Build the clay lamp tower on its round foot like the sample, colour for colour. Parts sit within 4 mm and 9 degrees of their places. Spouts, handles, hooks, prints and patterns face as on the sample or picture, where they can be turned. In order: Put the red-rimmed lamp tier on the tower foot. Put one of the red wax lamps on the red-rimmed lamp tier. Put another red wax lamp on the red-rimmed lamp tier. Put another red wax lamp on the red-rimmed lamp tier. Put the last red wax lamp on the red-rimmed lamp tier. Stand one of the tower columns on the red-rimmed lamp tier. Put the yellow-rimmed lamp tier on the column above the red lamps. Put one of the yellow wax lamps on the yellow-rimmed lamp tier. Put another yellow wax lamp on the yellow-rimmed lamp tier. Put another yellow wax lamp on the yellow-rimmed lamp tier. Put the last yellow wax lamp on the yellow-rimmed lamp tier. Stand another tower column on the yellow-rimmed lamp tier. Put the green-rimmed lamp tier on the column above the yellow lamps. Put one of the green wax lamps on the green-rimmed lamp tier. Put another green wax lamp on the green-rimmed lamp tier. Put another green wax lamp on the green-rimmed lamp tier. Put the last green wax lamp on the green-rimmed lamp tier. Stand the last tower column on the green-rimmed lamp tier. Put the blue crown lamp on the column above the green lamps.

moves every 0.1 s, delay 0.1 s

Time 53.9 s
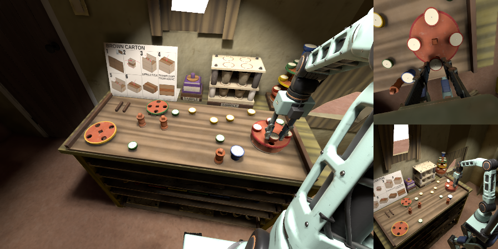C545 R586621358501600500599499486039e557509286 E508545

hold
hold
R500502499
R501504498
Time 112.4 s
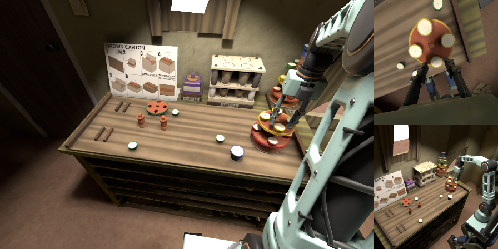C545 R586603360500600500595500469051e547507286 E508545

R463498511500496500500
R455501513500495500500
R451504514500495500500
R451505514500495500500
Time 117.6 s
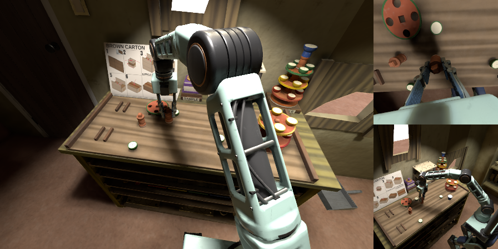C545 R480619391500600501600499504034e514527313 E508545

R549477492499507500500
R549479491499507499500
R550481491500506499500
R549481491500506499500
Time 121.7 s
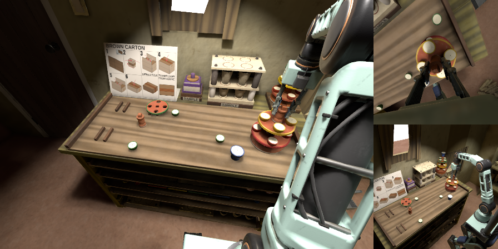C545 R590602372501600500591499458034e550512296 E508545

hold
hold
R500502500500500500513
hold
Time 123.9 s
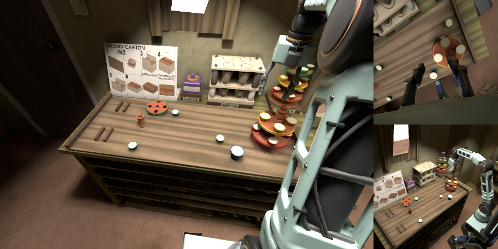C545 R575585378502600507593500463071e544509291 E508545

R452513520506496499500
R450514521506496499500
R452514520505496499500
R452516521505495499500
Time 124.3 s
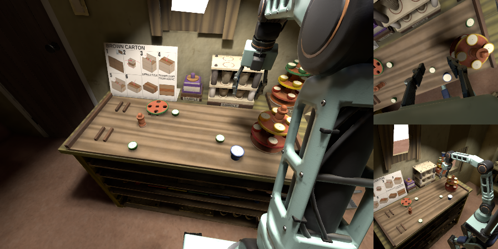C545 R554590387504599515595501469071e539509291 E508545

R453516521506495499500
R452516520506496499500
R452517520506496499500
R453517520506496499500
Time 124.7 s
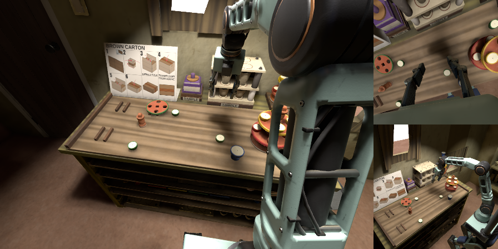C545 R530598397505597524597501476071e531511295 E508545

R453517520506496499500
R452518520506495499500
R453518520505495499500
R454518519505496500500
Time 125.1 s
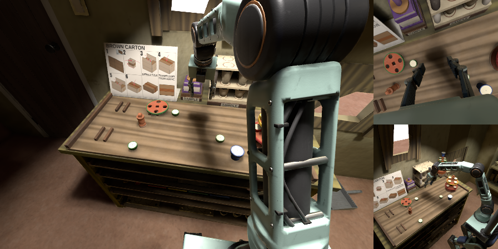C545 R512605404505595531598501482071e525514300 E508545

R453519520506496500500
R453519520506496499500
R453518520506496499500
R454519520506496499500
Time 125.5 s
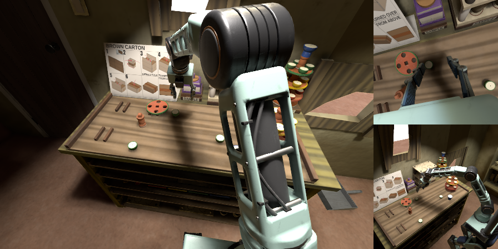C545 R492613413504592538599501488071e515521307 E508545

R454519520506496499500
R456519518506496499500
R461518516505496499500
R466516515505496500500
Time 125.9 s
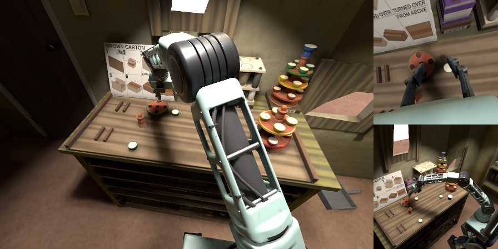C545 R472621421503589546600500494071e504532313 E508545

R474513512
R480511508502499500500
R487509505
R493506503
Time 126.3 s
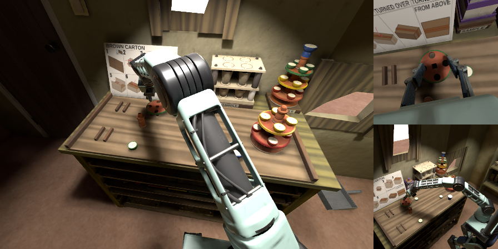C545 R459627426502587550600499497071e497541317 E508545

R498503501
hold
hold
hold
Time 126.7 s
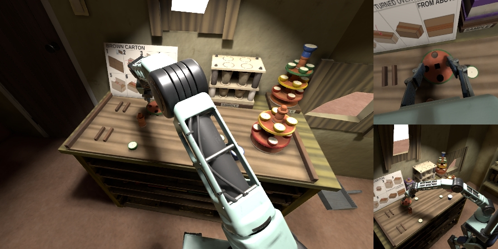C545 R457629427502586550600499497071e496543318 E508545

R500503501
R500507501
R500511501
R500512500
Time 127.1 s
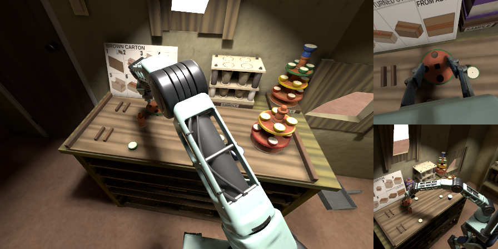C545 R457631427502586550600499497071e495544318 E508545

R500511500
R500509500
R500507500
R500506500
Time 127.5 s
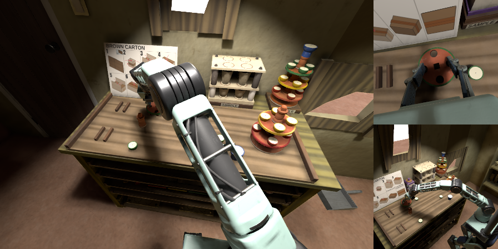C545 R457636427502586550600499497071e494546319 E508545

hold
R500502500500500500477
hold
R500501500
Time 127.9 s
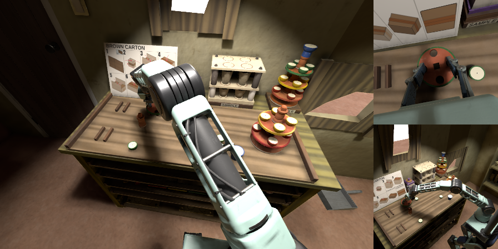C545 R457637427502586550600499497063e494546319 E508545

R500502500
R500502500
hold
hold
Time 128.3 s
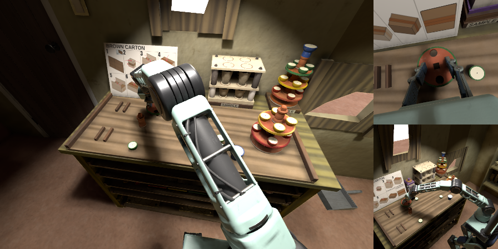C545 R457637427502586551600499497059e494546319 E508545

R500497500
R501491500
R506481498
R513474495500501501500
R524472489500502501500
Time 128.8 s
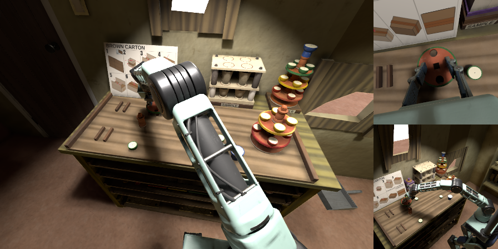C545 R459632426502586550600499497059e497541317 E508545

R534473485500502500500
R542474482500502499500
R544476482499503499500
R544477481499503500500
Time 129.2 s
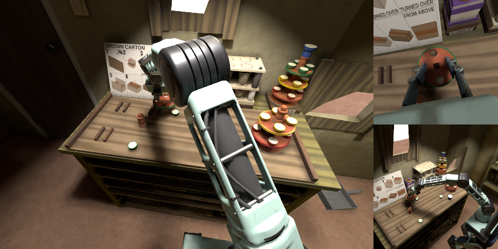C545 R472622421503586551600500495059e503530311 E508545

R545477480500503500500
R546478480
R545479481499502499500
R546480481499503499500
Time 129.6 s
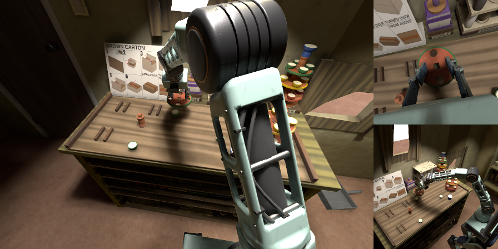C545 R492612413504586551600500491059e514517301 E508545

R546481480499503500500
R547481480499503500500
R547481480500503499500
R546481480500503499500
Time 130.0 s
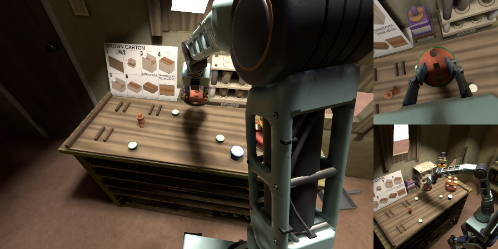C545 R512604404506586550599500487059e524509290 E508545

R546482480499503500500
R547482481499503500500
R547483481500503500500
R546483480500503499500
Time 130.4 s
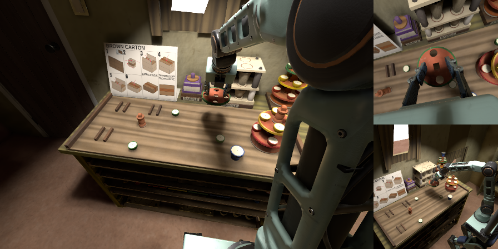C545 R532596396508586550599500483059e532505279 E508545

R546483480
R547484480499502500500
R548485480500503500500
R547486480500503500500
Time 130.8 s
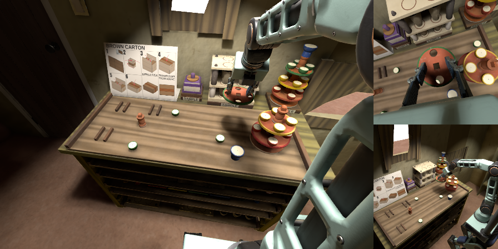C545 R553588387510586549598500480059e537502269 E508545

R547487480500503499500
R547488481500503499500
R545491481499503500500
R541495483
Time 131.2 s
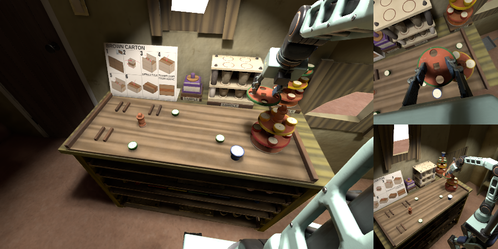C545 R574583379512586549597500476059e539501263 E508545

R535501485500502499500
R524507490
R515512493
R507511497
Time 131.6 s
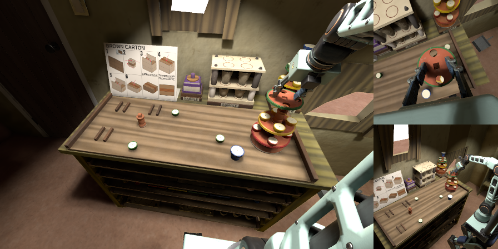C545 R589583372514586549596499474059e541501262 E508545

R503508499
R500504499
hold
hold
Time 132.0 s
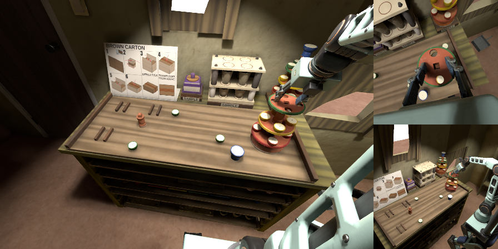C545 R591587371514586548596499473059e541501263 E508545

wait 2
R500501500
R500503500
R500505500
R499505500
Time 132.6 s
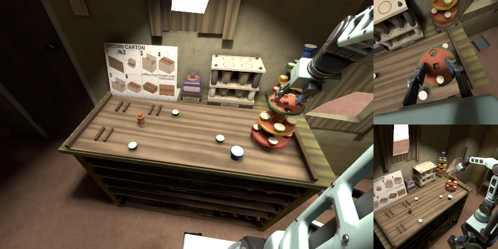C545 R590588371514586548596499473059e541501264 E508545

R499505499
R500505499
R500506500
R500506500
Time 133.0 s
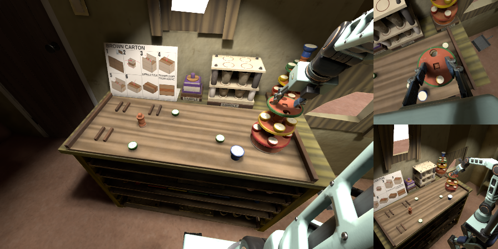C545 R590590371514586548596499473059e541501264 E508545

R500505500
R500505500
R500504500
R499503500
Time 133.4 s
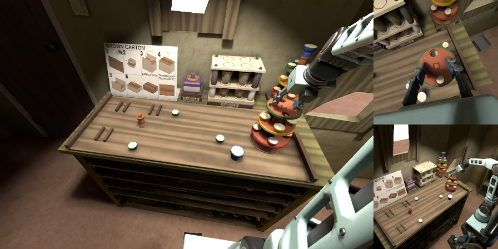C545 R590593371514586548596499473059e541502265 E508545

hold
hold
hold
R500500500500500501500
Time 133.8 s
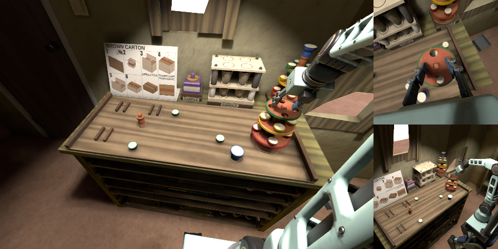C545 R590593372514586548596499473059e541502265 E508545

R500500500500500501511
hold
hold
hold
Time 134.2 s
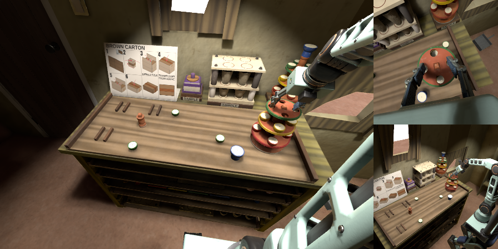C545 R590593372514586548596500473070e542502266 E508545

hold
hold
R500495500
R501490500
R503485502498498500500
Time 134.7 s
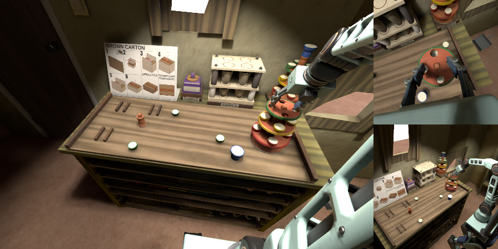C545 R590592372514586548596500473070e541502265 E508545

R506484507496496499487
R514487516494493499500
R523489525493490499500
R530494533491488500500
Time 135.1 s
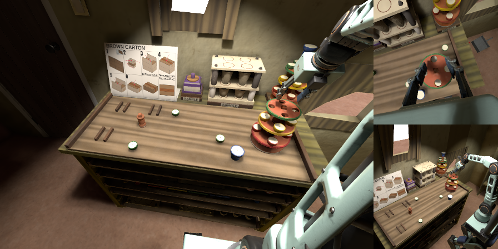C545 R595585376511589543598497481057e543502271 E508545

R534499537490487500500
R535506539490486499500
R533513536490486499500
R527522530491487499500
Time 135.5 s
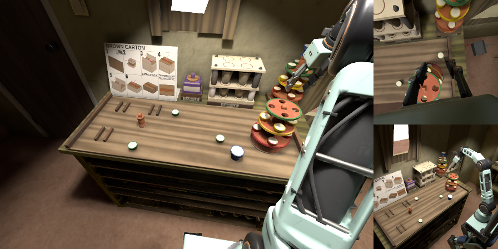C545 R609586392504595530600495502057e553513296 E508545

R522531524492488499500
R514539515492488499500e518538533
R507545507492487498500e511532527
R500549502491486498500
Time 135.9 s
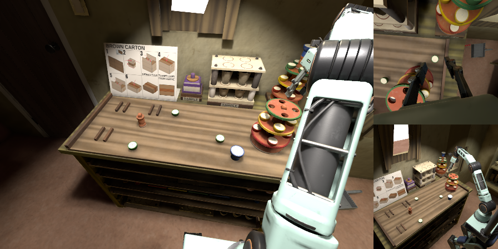C545 R617601400500599516597496522057e565532316 E508545

R497548497491487499500
R496544495492488499500
R496538495493490499500
R497529497495494499500
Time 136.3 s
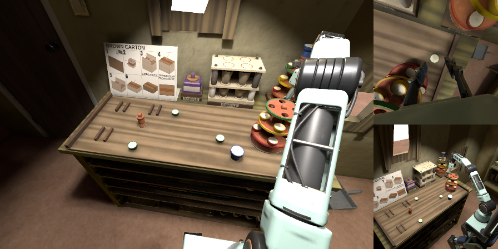C545 R615620399500600503591498541057e568543323 E508545

R499523498
R500515499499499500500
R500509500
R500505500
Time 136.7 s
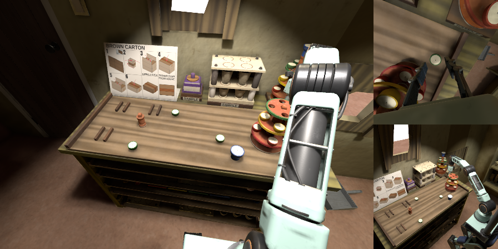C545 R615629399501600499590500545057e568546326 E508545

R500501500
hold
hold
R500503500
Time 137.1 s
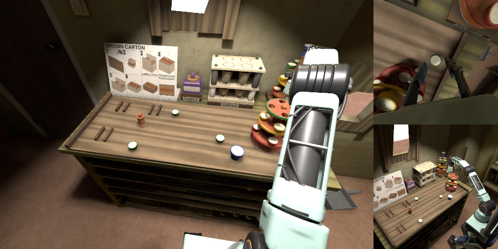C545 R615630399501600500590500545057e568547326 E508545

R499506499
R499510499
R499512500
R500513500
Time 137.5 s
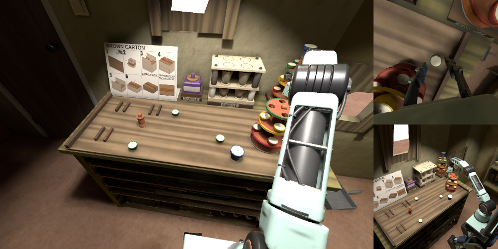C545 R615633399501600500590500544057e568547326 E508545

R500511500
R500508500
R500506500
R500504500
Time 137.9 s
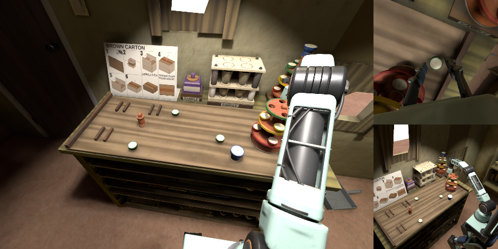C545 R615637399501600500590500545057e568548327 E508545

R500502500501500500472
R500501500
R500501500
hold
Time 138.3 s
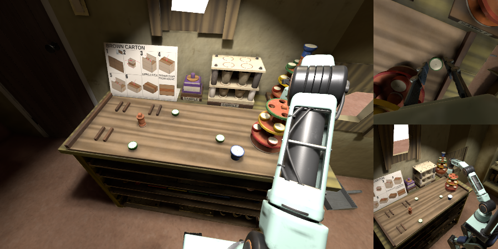C545 R615638399501600501590499545043e568548327 E508545

hold
hold
hold
R500496500
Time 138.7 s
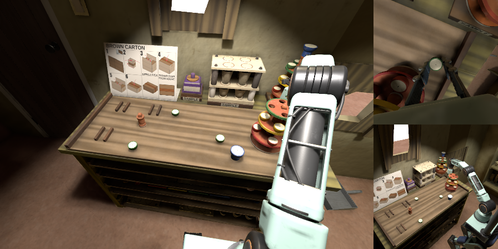C545 R615638399501600500590499545039e568548327 E508545

R501489500
R502476499500499500500
R503466498500498500500
R505456496500497500500
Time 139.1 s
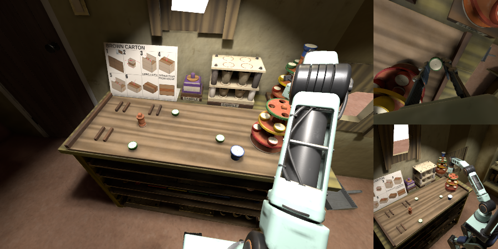C545 R615631398501600501589499545039e568547326 E508545

R508452492499497500500
R510449487499497500500
R510450483500497500500
R508451477500496500500
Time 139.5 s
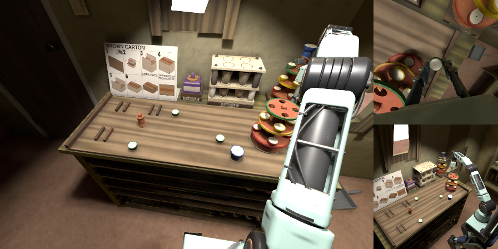C545 R619610394501600500587499549039e569542322 E508545

R504454473499496500500
R499457469499496500500
R492462466499497500500
R483469466500497500500e476465471
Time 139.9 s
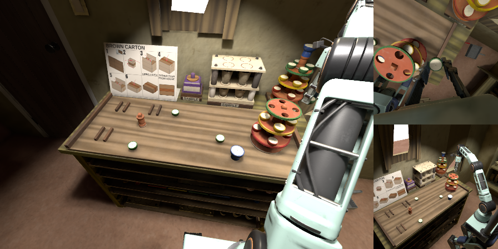C545 R620591382501600500584499554039e568531313 E508545

R474477469499497500500
R468487476499497500500
R467496485499497500500
R471505494
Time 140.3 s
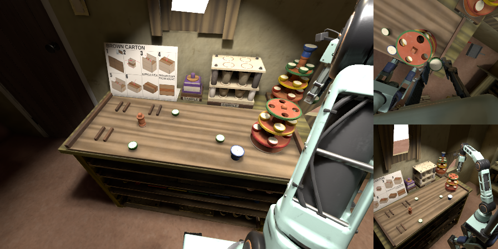C545 R609583370501600501582499558039e557516300 E508545

R478509500
R488509502
R495507501
R499504500
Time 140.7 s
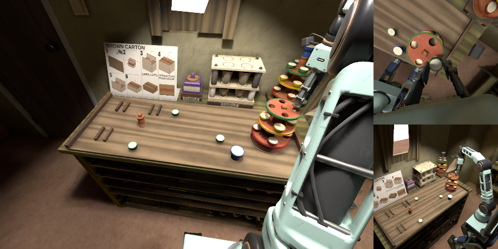C545 R601586369501600500581499559039e552513296 E508545

R499502501
hold
R500500500500499500500
hold
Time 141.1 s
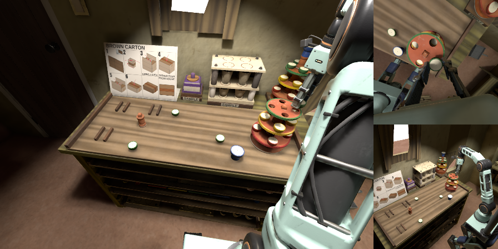C545 R600587369501600500581499559039e552513296 E508545

hold
R501502499
R502504499
R501506499
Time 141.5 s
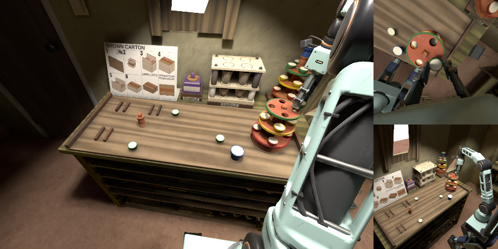C545 R601587369501600500580499559039e552513296 E508545

R500507499
R500507500
R500505500
R500504500
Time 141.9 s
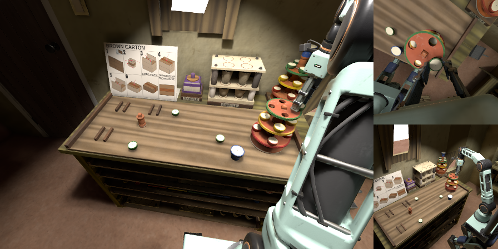C545 R601590369501600500580499559039e552513296 E508545

hold
hold
hold
R500500500500500500513
hold
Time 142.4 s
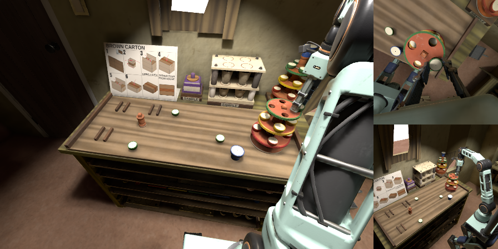C545 R601591369501600500580499559039e552513296 E508545

hold
hold
hold
hold
R500495500
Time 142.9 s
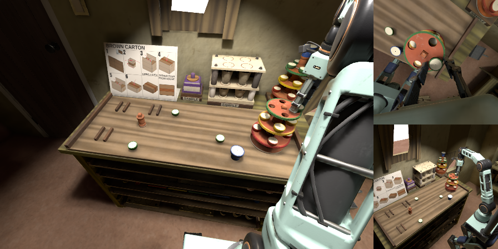C545 R601591369501600500580499559052e552513296 E508545

R500489500
R499481500
R496476500500500500504
R487479499
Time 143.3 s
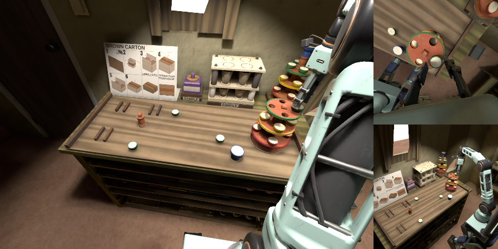C545 R600585369501600500581499559052e552513295 E508545

R477486499
R465495499
R455501498
R449506497
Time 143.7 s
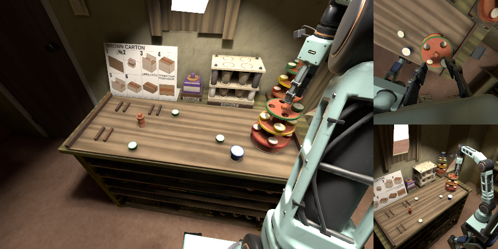C545 R589580368501600500581499559056e548510291 E508545

R447509497
R448511498
R449513498
R449514498
